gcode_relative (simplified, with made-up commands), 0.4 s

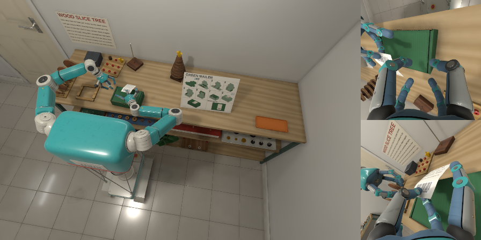R 477 -15 947, 78 58 -23, -22 -9 -97, 0, tips 0 -5 122, 76 0 121, 0 4 123, -83 0 119. L 502 117 957, -2 -41 -91, -68 68 -29, 50, tips 0 32 123, 32 0 123, 0 -31 123, -32 0 123. Base. Camera -294 -498 2176, 44 3 -90, 16 -99 5

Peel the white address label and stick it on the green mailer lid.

T1 G91 G1 X-7.5 Y16.9 Z-2.2 A0.1 B-0.2 C2.4 S0.0
T2 G91 G1 X0.2 Y0.8 Z0.4 A0.0 B0.0 C0.4 S50.3
